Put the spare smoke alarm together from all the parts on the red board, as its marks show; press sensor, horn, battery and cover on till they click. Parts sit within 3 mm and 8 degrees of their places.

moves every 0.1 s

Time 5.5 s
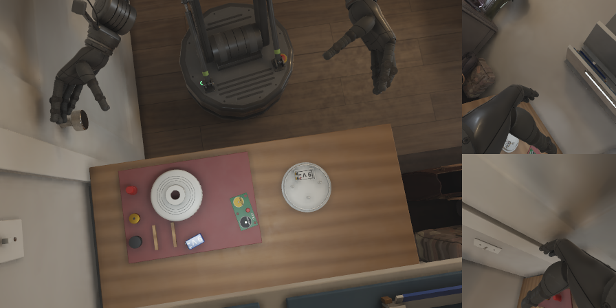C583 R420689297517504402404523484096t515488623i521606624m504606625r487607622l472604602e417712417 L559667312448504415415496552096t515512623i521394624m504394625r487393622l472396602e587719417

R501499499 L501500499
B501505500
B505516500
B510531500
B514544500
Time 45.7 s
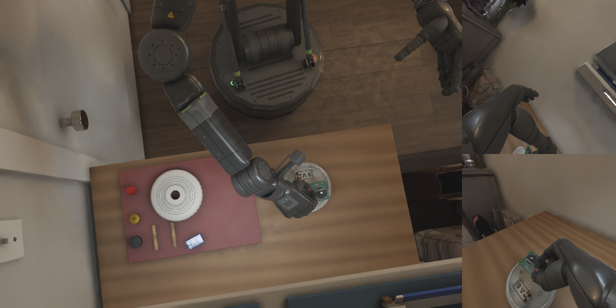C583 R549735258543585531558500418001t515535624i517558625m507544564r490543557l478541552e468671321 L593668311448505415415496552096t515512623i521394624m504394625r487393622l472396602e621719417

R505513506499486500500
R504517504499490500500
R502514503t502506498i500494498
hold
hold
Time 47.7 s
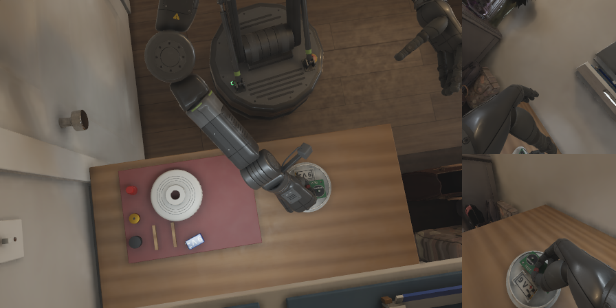C583 R551744260537590525554501416001t516535624i516558625m507544564r490543557l478541552e470672321 L593667311448505415415496552096t515512623i521394624m504394625r487393622l472396602e621719417

R500507501
R500506502
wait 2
R500498501t500504499i501495499
Rt500501500i500498500
Rt500499500i500501500
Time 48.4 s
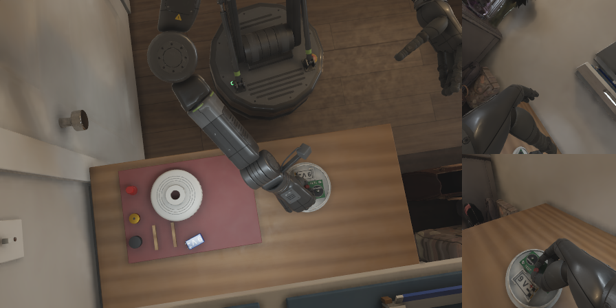C583 R551746260537590525554501416003t516534624i516559625m507544564r490543557l478541552e471673321 L593668311448505415415496552096t515512623i521394624m504394625r487393622l472396602e621719417

Rt500499500
R500498501t500498500i500502500
R500496501t500498500i499503500
R498489500500501500500t500494500i499506500m500500502r500499501l500500501
R493481498500503500500t500489500i499512500m500501504r500500503l500500503
R481475494500507500500t500488500i500512500m500499504r500498506l500499503
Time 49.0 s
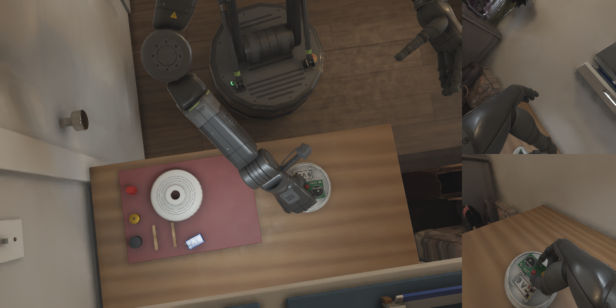C583 R550742259538589524552501415012t516528624i515565625m507544566r490542559l478541553e469671321 L593667311448505415415496552096t515512623i521394624m504394625r487393622l472396602e621719417

R469475492500511499500i500509500m500500503l501497504
R461481491500515498500m499499506r500500503l501498503e468478504
R458490491501517498500r500500502l501499503
R457495491501518498500m500500505r500500502
R459498492501518498500m500500502l500500502
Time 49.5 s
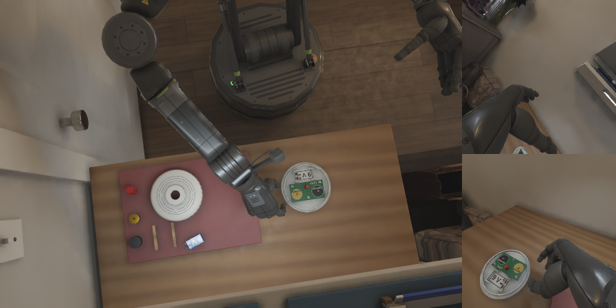C583 R528734253546588513525501403025t516519624i515574625m506544574r490541565l479539558e454661323 L593667311448505415415496552096t515512623i521394624m504394625r487393622l472396602e621719417

R458499492500518498500r500499501
R458499491500518498500
R458499491500518498500r500500501
R458499492501519498500e482501512
R459498492500519498500e482502514
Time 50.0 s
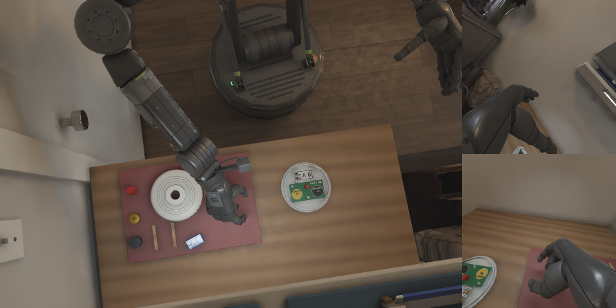C583 R506734247551586497492501400025t516519624i515574625m506543574r490540566l479539559e442659329 L593667311448505415415496552096t515512623i521394624m504394625r487393622l472396602e621719417

R459499491500518498500
R460499491499518498500
R460499491499518498500
R459499492499518499500
R459499491499519499500
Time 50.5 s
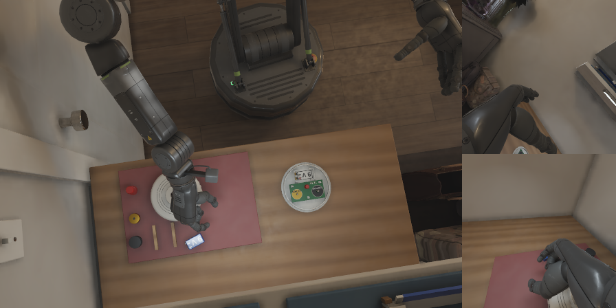C583 R484734241549585479460500408025t516519624i515574625m506543574r490540566l479539559e435662336 L593667311448505415415496552096t515512623i521394624m504394625r487393622l472396602e621719417

R459499491499519498500
R459499491499518498500e495501505
R459499491499518499500e496500504
R459499491499519499500e498502503
R460499491498519499500e500504501
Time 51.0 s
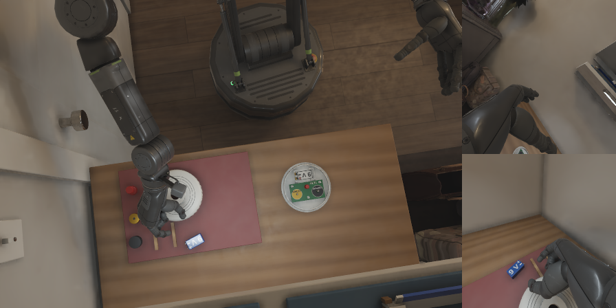C583 R461735236542583462432501427025t516519624i515574625m506543574r490540566l479539559e432663339 L593667311448505415415496552096t515512623i521394624m504394625r487393622l472396602e621719417

R461498491498518499500
R461499491498518499500
R462501491498518499500
R463503490498517499500
R466505489499516500500
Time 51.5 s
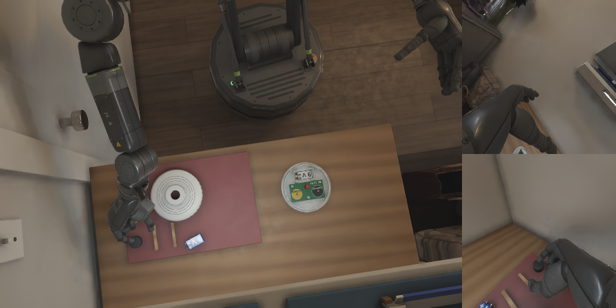C583 R440736229529580448412501452025t516519624i515574625m506543574r490540566l479539559e435666338 L593667312448505415415496552096t515512623i521394624m504394625r487393622l472396602e621719417

R476510490499512500500
R487512492499508500500
R495508496
R499502499
hold
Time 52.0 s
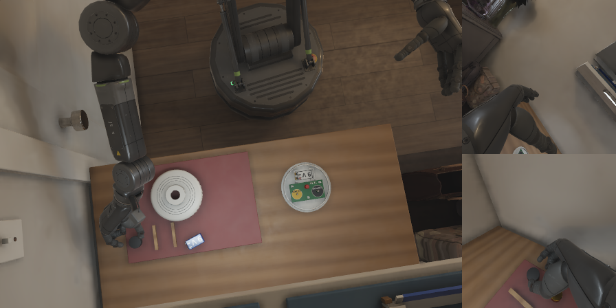C583 R435740226524580445408500460025t516519624i515574625m506543574r490540566l479539559e441670335 L593667311448505415415496552096t515512623i521394624m504394625r487393622l472396602e621719417

hold
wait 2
R501498500
R501497500
hold
R501498501
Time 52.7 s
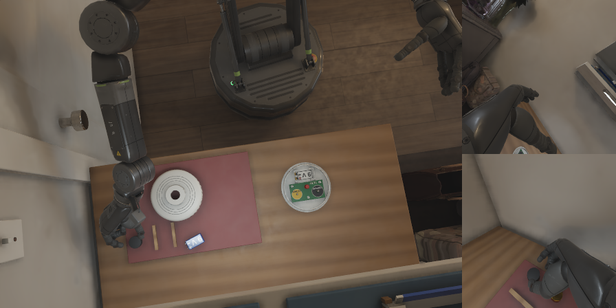C583 R435740226524580445408500460025t516519624i515574625m506543574r490540566l479539559e441670335 L593667311448505415415496552096t515512623i521394624m504394625r487393622l472396602e621719417

hold
R501499501
R501503500
R502506499
R503508499499501500500
R503508498
